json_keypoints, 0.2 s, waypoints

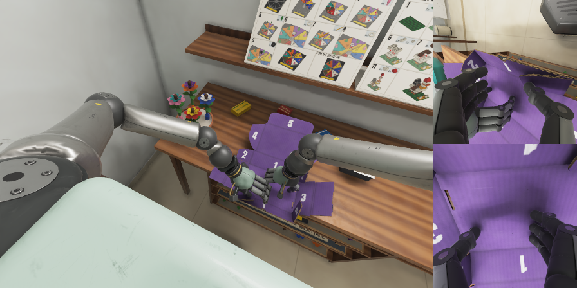R 504 -73 781, 8 3 -100, -4 100 3, 81, tips 0 -50 145, 23 49 146, 0 49 147, -23 49 147. L 402 -2 840, 2 -67 -74, -3 74 -67, 59, tips 0 41 145, 23 -36 147, 0 -36 147, -23 -36 147. Base. Camera 118 32 1501, 53 26 -81, 44 -90 0
{"right": {"points": [494.8, -76.1, 900.4, 506.3, -123.2, 779.6, 502.5, -22.0, 782.2], "thumb": [0.0, -50.4, 144.6], "index": [23.0, 48.8, 146.4], "middle": [0.0, 48.6, 146.5], "ring": [-23.0, 48.8, 146.5]}, "left": {"points": [399.2, 78.0, 928.7, 400.5, 27.1, 813.0, 402.7, -31.7, 866.0], "thumb": [0.0, 40.7, 145.1], "index": [23.0, -36.1, 146.7], "middle": [0.0, -36.1, 146.6], "ring": [-23.0, -36.2, 146.6]}, "base": [0.0, 0.0, 0.000]}

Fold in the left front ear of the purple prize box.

{"right": {"points": [492.2, -74.0, 889.7, 504.9, -126.1, 770.0, 501.7, -20.5, 770.3], "thumb": [0.0, -53.6, 144.8], "index": [23.0, 59.9, 147.1], "middle": [0.0, 48.8, 146.5], "ring": [-23.0, 48.5, 146.5]}, "left": {"points": [405.7, 90.7, 946.9, 406.8, 41.4, 829.8, 408.5, -20.5, 885.6], "thumb": [0.0, 44.5, 145.4], "index": [23.0, -35.7, 146.7], "middle": [0.0, -35.8, 146.7], "ring": [-23.0, -35.8, 146.7]}, "base": [0.0, 0.1, 0.000]}
